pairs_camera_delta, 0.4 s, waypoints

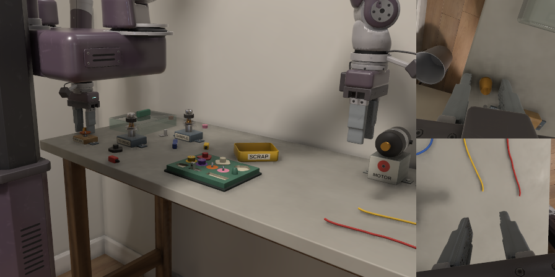R 289 -8 786, -2 96 27, -65 19 -74, 40. L -398 -31 1342, -2 96 26, 86 15 -49, 41. Base. Camera 356, 2 -96 -27

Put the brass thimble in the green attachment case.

R: position x=+0 y=+0 z=+0 | L: position x=+0 y=+0 z=+0 grip=-40 | base forward=+0 left=+0 turn_left=+0.0
